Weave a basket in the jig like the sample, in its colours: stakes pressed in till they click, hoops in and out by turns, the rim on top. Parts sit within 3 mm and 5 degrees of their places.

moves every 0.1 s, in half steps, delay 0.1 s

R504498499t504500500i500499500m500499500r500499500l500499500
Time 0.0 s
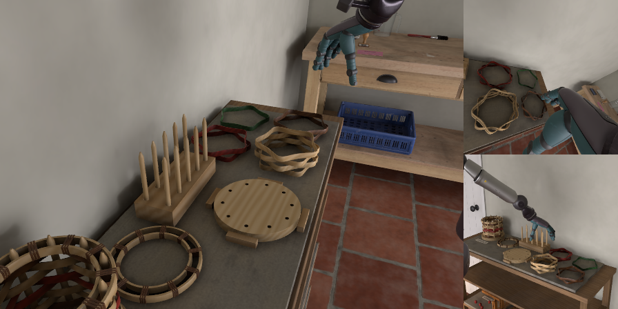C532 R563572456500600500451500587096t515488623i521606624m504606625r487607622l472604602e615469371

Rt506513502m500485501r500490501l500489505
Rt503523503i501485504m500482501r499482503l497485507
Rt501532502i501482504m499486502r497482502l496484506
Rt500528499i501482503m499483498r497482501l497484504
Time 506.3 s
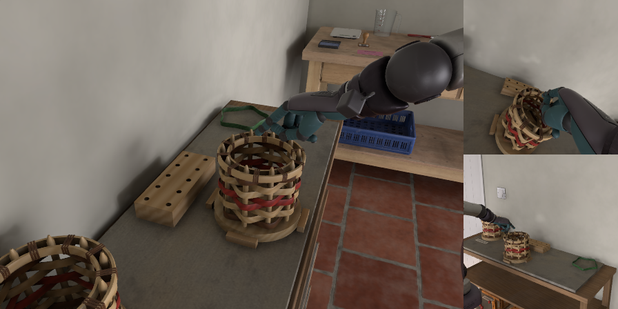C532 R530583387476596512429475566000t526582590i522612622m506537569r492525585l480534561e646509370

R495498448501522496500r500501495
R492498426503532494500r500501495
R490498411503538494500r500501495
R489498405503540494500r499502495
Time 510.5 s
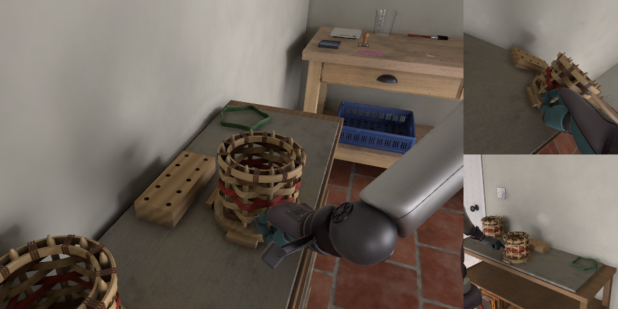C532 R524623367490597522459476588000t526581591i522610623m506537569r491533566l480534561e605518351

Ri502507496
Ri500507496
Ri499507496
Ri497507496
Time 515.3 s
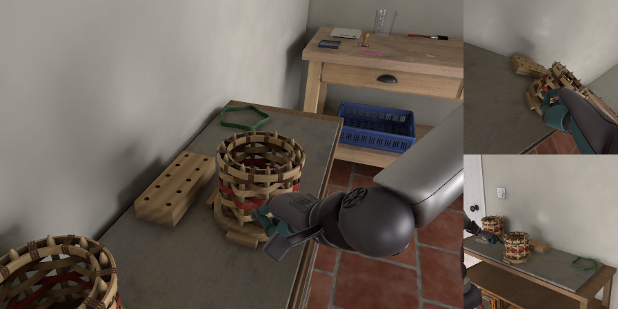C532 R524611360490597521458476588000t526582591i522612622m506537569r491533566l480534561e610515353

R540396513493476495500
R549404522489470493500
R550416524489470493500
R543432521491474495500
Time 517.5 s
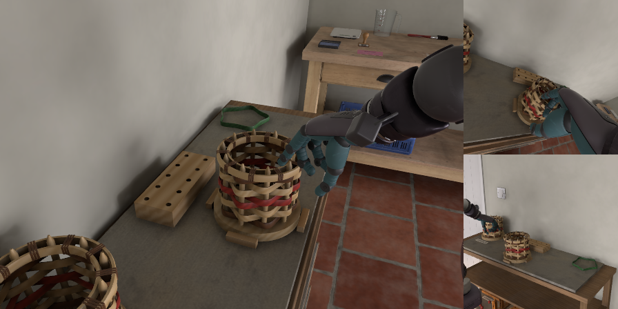C532 R536583364490599510436486576061t517516627i521607624m504576623r488557616l476547600e641509368

Rt499488497m500511499l499529493
Rr500506498l500511495
Rl500506497
R502490498
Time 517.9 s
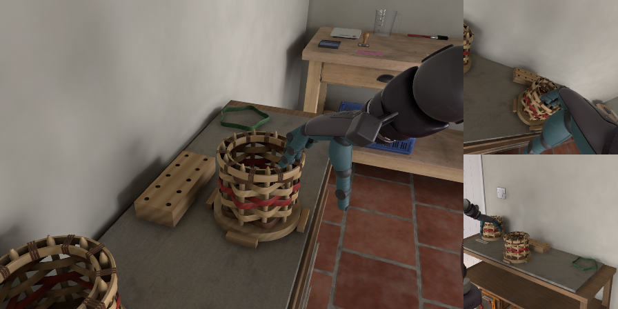C532 R536583364490599510436486576096t515489623i521604625m504606625r488606622l472602603e641509368

R501468492
R498444482
R497422476
R496414472
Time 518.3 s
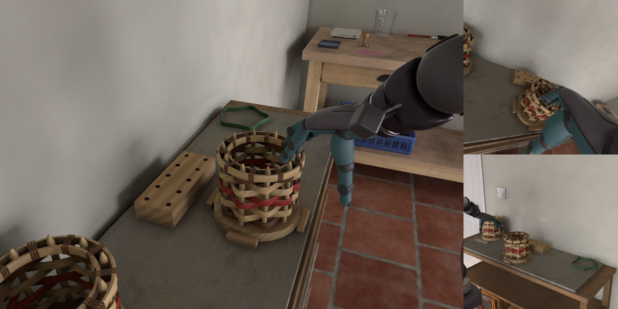C532 R536578363490599510436486576096t515488623i521604625m504606625r487607621l472605602e641509369

R497414474
R497428478
R500448484
R501468490
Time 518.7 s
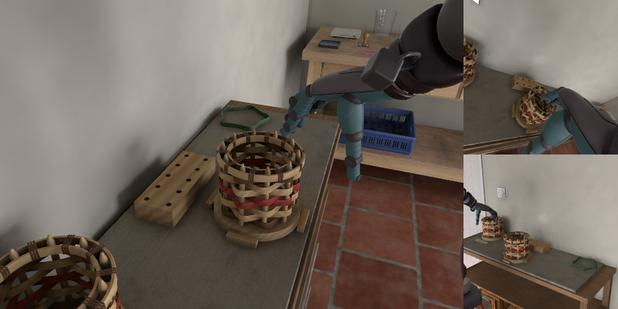C532 R535564358490599510436486576096t515488623i521604625m504606625r487607621l472605602e641509369

R502482498
hold
hold
hold
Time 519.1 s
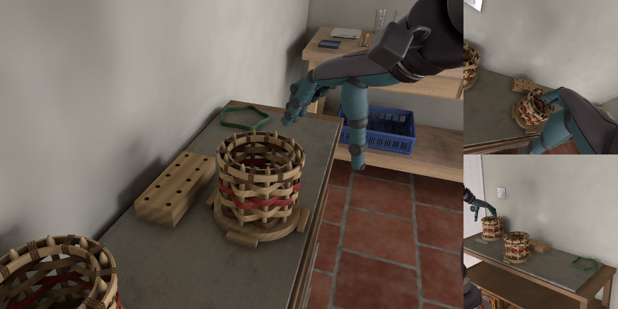C532 R535560356491599510436486576096t515488623i521604625m504606625r487607621l472605602e640509368

hold
R502500502
hold
hold
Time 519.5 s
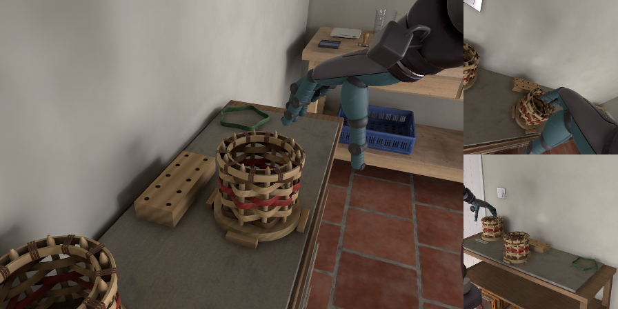C532 R535560357490599510436486576096t515488623i521604625m504606625r487607621l472605602e640509368

hold
hold
hold
hold
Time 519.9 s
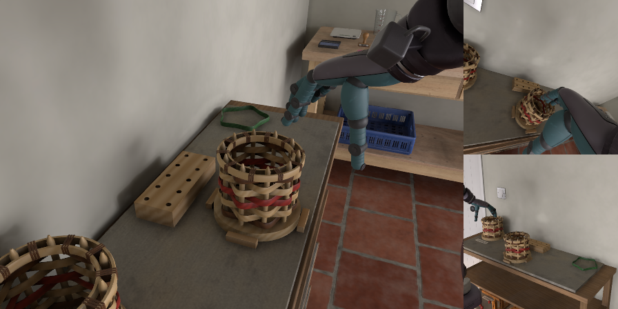C532 R535560356490599510436486576096t515488623i521604625m504606625r487607621l472605602e640509368

done
